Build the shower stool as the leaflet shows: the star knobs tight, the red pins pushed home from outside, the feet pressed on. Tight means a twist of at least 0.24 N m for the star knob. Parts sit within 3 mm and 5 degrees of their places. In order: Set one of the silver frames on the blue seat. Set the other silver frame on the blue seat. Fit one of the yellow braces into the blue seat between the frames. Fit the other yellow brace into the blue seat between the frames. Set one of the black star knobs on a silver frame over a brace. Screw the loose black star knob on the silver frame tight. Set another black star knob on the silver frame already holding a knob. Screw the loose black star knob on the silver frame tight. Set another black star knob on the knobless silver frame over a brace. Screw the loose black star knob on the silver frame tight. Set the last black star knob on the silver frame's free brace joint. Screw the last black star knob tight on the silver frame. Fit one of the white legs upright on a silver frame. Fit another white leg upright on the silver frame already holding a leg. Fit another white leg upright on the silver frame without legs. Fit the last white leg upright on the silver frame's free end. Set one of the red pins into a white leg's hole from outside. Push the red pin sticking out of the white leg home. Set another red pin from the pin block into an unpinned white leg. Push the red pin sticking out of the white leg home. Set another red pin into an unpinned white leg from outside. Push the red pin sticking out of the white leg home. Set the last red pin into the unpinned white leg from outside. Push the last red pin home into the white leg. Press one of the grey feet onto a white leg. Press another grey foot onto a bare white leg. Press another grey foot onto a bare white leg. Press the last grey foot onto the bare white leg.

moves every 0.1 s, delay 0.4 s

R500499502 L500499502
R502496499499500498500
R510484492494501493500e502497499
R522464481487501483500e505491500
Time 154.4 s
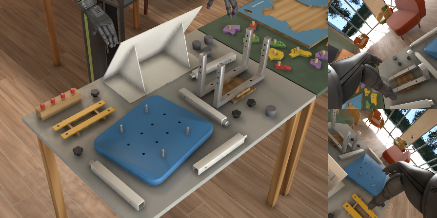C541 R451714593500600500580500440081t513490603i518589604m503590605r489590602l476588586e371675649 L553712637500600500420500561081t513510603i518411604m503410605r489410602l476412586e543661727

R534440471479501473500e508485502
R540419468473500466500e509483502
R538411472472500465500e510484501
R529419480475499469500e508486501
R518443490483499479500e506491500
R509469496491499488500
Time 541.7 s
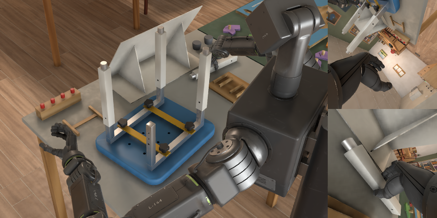C541 R554792662527594522437500578028t513516605i518555606m504558605r489554603l477555592e599716583 L420737492408497540460495408043t512489605i517433605m503433605r490433602l476431592e476711388

R498469496498500502500t500514497i500492498e515480506 L477499483
R495457491494500506500t499514497i500491498 L465499475
R491452486490500510500t498514497 L456499469
R487452480486500513500 L450499465
R485453477484499515500 L449500465
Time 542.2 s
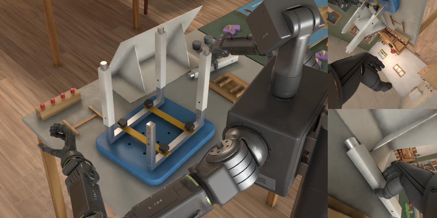C541 R554791662527594522437500578024t514518605i517556605m503555605r489553603l477551592e600715583 L418737492408497540460495408043t512489605i517433605m503433605r490433602l476431592e476711387

R484455476482499516500 L451500466
R484456476481499517500 L459499471
R483456476481499517500 L469499478
R483457475481499517500 L481499486
R483457475482499517500 L491499493
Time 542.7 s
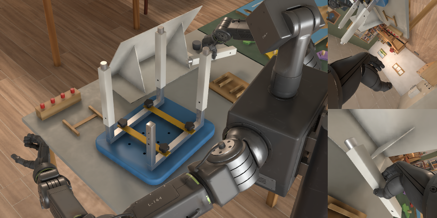C541 R549773656514599508437502578025t514518605i517555606m503555605r489553603l477551592e609705585 L400737480408497540460495408043t513489605i517433605m503433605r490433602l476431592e474706387

R483458475482499517500 L497499496
R483457475482499517500
R483458475481499517500
R483458476481499518500t498514497r501496499
R482459475481499518500
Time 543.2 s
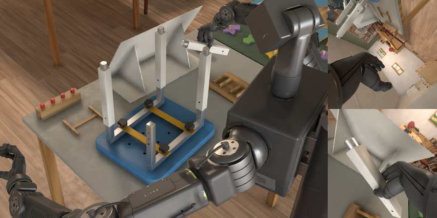C541 R541755645491598482435508576025t514518605i517555606m503555605r489553603l477551592e615699585 L387737471409497541460495409043t512489605i517433605m503433605r490433602l476431592e471702391

R482459475482499517500
R483459475482499517500
R483459475482499517500
R483459475481499517500
R483459475481499517500
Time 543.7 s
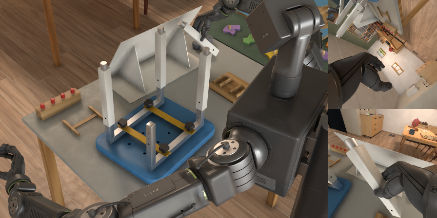C541 R534739636471587460432511573025t513518605i517555606m503555605r489553603l477551592e618696585 L387737471408497540460495409043t512489605i517433605m503433605r490433602l476431592e471702391

R483459475482499517500
R482460475482499517500e500499500
R482461475482499517500e500498500
R482462475482499517500
R484465477484500515500
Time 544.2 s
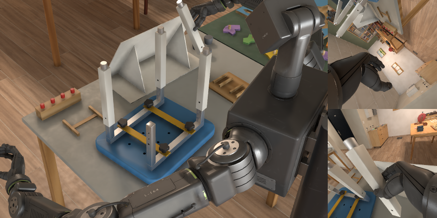C541 R525720624452561437428513568025t513518605i517555606m503555605r490553603l477551592e619695585 L387737471408497540460495408043t512489605i517433605m503433605r490433602l476431592e471702391

R488471481486500512500
R492480487491500509500
R496489493495500505500
hold
hold
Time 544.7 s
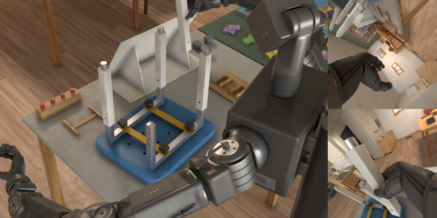C541 R518704614442532425424513564025t513518605i517555606m503555605r490553603l477551592e619694585 L387737471408497540460495408043t512489605i517433605m503433605r490433602l476431592e471702391

hold
hold
hold
R502499498
R502500498 L500500498
hold
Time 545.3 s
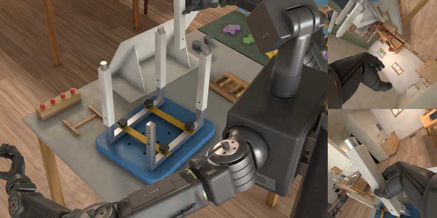C541 R515697610440518422423513563025t513518605i517555606m503555605r490553603l477551592e619695585 L387737471408497540460495409043t512489605i517433605m503433605r490433602l476431592e471702391

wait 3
B499502497
B498506492
L501499499 B497511485
B497516479
B496521473
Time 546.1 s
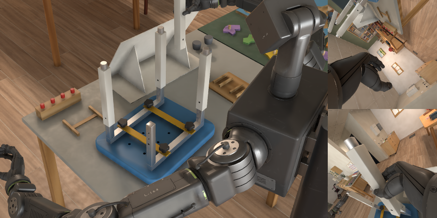C541 R515697609440518423423513563025t513518605i517555606m503555605r490553603l477551592e620695585 L387737470408497540460495409043t512489605i517433605m503433605r490433602l476431592e471702391

B495525467
B493529461
B493533455
B492537450
B492541445
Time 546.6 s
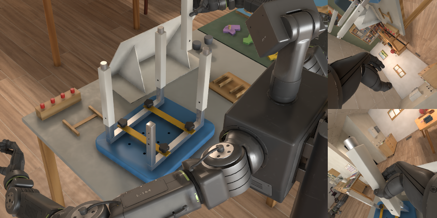C541 R522697607435518426427513567025t513518605i517555606m503555605r490553603l477551592e625694576 L386737476411497546455495411043t512489605i517433605m503433605r490433602l476431592e465702392

B491545440
B491548436
B490551432
B490554428
B489556424
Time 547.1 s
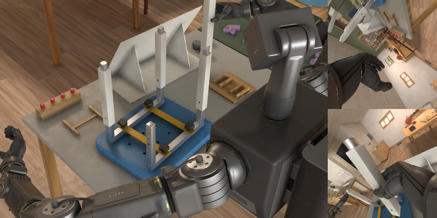C541 R541698598423518438440513579025t513518605i517555606m503555605r490553603l477551592e638695550 L385737492420497560440495420043t512489605i517433605m503433605r490433602l476431592e449702396

B489558422
B489561419
B489563417
B489564415
B489564414
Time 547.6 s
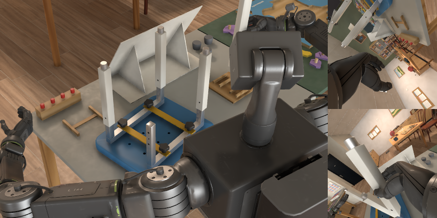C541 R567697579410518460462512592025t513518605i517555606m503555605r490553603l477551592e647695507 L388737516438497578422495438043t512489605i517433605m503433605r490433602l476431592e425702406

B489565412
B489566412
B489566412
B489565413
Ri500493498m500496498r500495498 B489564414
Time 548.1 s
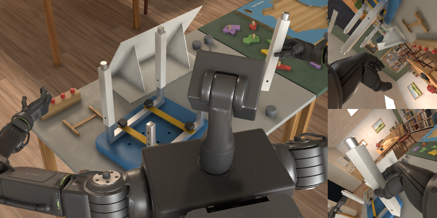C541 R589697548402518489491512599025t513518605i517555606m503555605r490553603l477551592e644695455 L400737542465497594407495465043t512489605i517433605m503433605r490433602l476431592e402703427

B489564416
B489562417
B489560419
B489558422
B489556426
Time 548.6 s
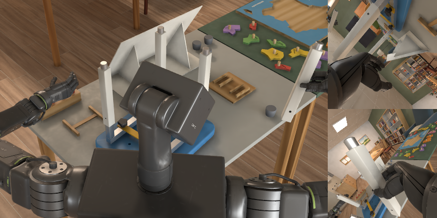C541 R601697510404518521523512596025t513518605i517555606m503554605r489553603l477551592e624695405 L420737565496497600400495496043t512489605i517433605m503433605r490433602l476431592e386703454

B490553429
B491550433
B491547437
B491544441
B492540446
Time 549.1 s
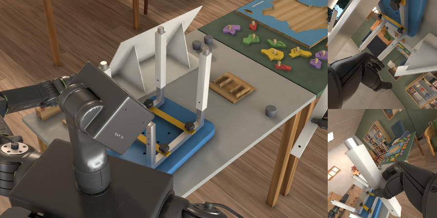C541 R601697473414518548550512585025t513517605i518555605m503554605r489553603l477551592e593695366 L444737578526497597403495526043t512489605i517433605m503433605r490433602l476431592e379703483

B492536451
B493532457
B494528463
B495524469
B495519474
